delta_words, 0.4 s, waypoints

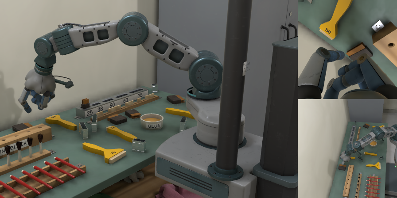R -395 529 1425, -29 92 26, -70 -3 -71, 28, tips 0 -22 158, -15 0 128, 0 24 158, 23 0 97. Base. Camera 615, 1 33 95, 100 -2 0

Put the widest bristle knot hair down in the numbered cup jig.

R left 35 down 33 near 23 tipnear 4 cw 1 tipright 6 close 1t500500499i497500497m500500501r501500502 B500500500
